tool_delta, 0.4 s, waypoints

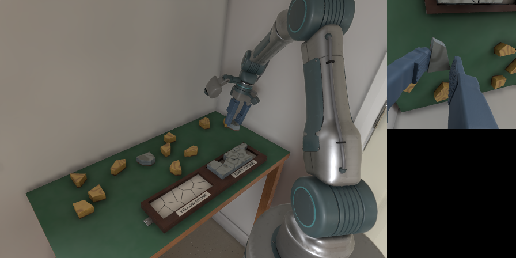R 171 548 888, -25 96 -10, -88 -27 -38, 34. Base. Camera 643, 3 55 83, 100 -5 0

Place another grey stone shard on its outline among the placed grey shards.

R560540507499524420491 B500500500
